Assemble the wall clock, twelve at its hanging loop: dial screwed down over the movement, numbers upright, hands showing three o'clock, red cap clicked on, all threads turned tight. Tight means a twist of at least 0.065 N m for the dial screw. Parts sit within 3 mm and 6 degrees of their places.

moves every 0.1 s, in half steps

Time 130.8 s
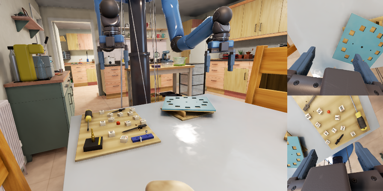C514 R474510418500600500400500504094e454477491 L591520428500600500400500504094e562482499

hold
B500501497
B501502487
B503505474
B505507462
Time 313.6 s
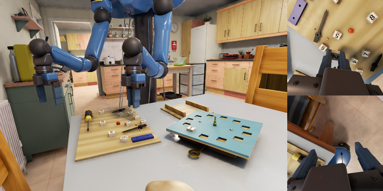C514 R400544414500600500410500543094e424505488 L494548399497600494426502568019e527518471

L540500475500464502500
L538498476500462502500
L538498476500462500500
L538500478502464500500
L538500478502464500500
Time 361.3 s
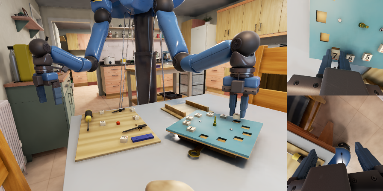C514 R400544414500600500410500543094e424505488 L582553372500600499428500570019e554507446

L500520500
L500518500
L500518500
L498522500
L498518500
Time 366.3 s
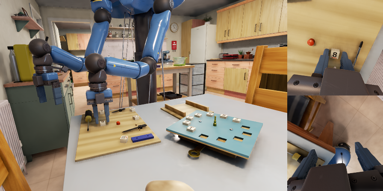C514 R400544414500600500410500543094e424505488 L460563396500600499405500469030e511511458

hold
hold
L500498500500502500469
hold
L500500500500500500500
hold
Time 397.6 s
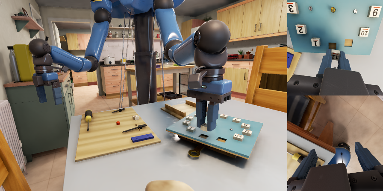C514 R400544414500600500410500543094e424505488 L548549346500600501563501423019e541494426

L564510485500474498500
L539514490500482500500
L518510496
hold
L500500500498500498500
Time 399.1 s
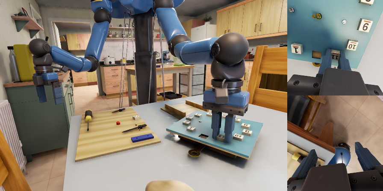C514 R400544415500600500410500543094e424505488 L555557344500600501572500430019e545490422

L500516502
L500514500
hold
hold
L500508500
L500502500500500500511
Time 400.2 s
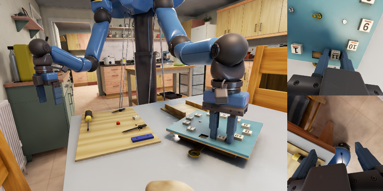C514 R400544414500600500410500543094e424505488 L555557344500600501572500430030e545490423

L493464508
L476462523500502500500
L456470546500506500500
L442482563500506500500
L429492572502506500500
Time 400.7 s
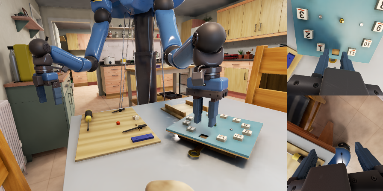C514 R400544414500600500410500543094e424505488 L545549355500600500569500428030e541500432

L426498577500506500500
L428500576498506500500
L428502576498506500500
L426500575498506500500
L426500575496506503500
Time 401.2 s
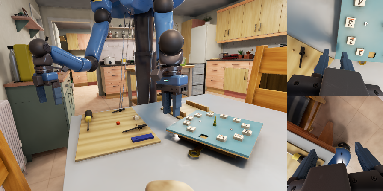C514 R400544414500600500410500543094e424505488 L525548375500600497565498424030e533512451

L428500574496506503500
L428502574496506503500
L426502575496506503500
L426500575496506503500
L427502572498506502500
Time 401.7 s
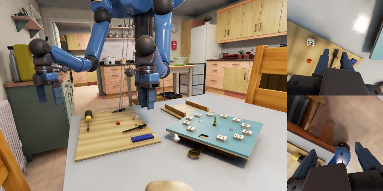C514 R400544414500600500410500543094e424505488 L505548396498600493561496421030e530518469

L433516569502506502500
L441530561506506501500
L462538543510504498500
L482538522511502496500
L495522507509502496500
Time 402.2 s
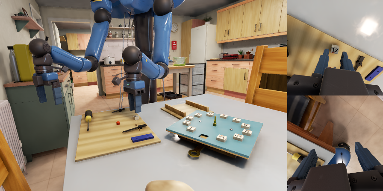C514 R400544415500600500410500543094e424505488 L494556407500600499558499418030e529519476

L500506502
hold
hold
L500512500
L500526500
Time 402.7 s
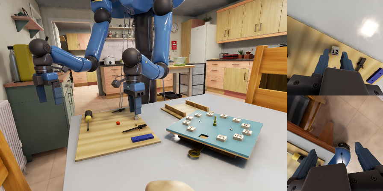C514 R400544415500600500410500543094e424505488 L494559408501600501557501418030e529519475

L500530500
L500526500
L500514500
hold
hold
L500500500498500500469
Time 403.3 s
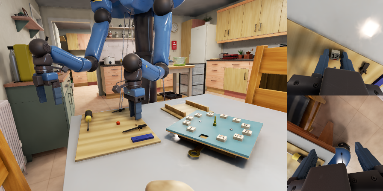C514 R400544414500600500410500543094e424505488 L494563408501600501557501418030e530520476

hold
hold
hold
hold
hold
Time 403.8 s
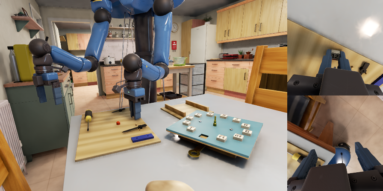C514 R400544414500600500410500543094e424505488 L494563407501600500557500418019e530520477

L500490500500502500500
L500476500498506500500
L500468498496514503500
L501466496496524503500
L507466492496532501500
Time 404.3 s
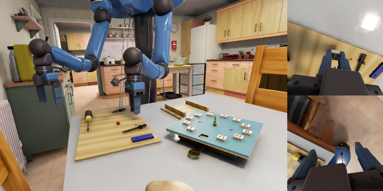C514 R400544414500600500410500543094e424505488 L494556407499600498545499411019e530520476

L510466488496536501500
L513470483494538501500
L518476480494538499500
L521480475493538497500
L523486473495538497500
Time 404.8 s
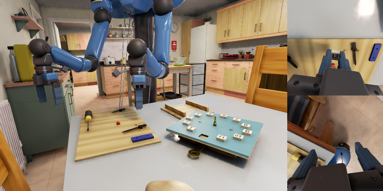C514 R400544414500600500410500543094e424505488 L498549401498600493511493401019e530519474

L525490472497536496500
L525494472497536496500
L525496472499538496500
L525498474499538496500
L525500474501536496500
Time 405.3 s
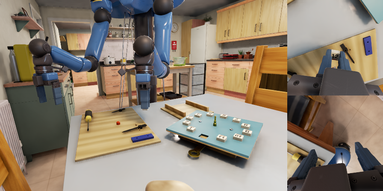C514 R400544414500600500410500543094e424505488 L505548394498600493475493403019e530518469

L525500472501536496500
L525500472501538496500
L527500472501538496500
L527498474502538498500
L525498474502538498500
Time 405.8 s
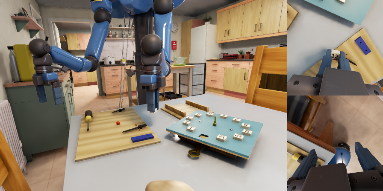C514 R400544414500600500410500543094e424505488 L513548386499600495443495418019e530517463

L525500474504536497500
L525500472504536497500
L525498472502538498500
L525498474502538498500
L525498474502538498500
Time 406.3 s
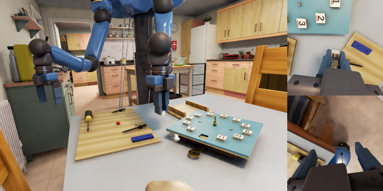C514 R400544414500600500410500543094e424505488 L519548379500600498418499443019e531514456

L525500472502536498500
L525500472502536500500
L525500474502538500500
L525498472502538500500
L525498472500538500500
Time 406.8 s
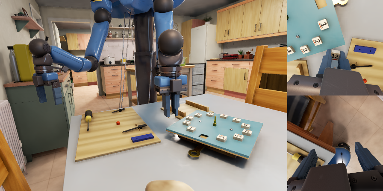C514 R400544414500600500410500543094e424505488 L526548371500600499403500476019e533511449

L525498472500538500500
L525500472500538500500
L525500472498536500500
L525500472498536500500
L525498472500538498500
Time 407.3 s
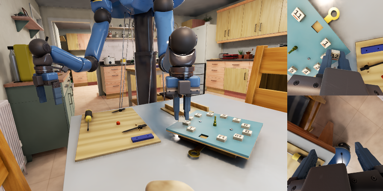C514 R400544414500600500410500543094e424505488 L533549363500600499401500511019e535507443

L525498474500538498500
L525500474500538500500
L525500472500538500500
L525500472500536500500
L525502472498536500500
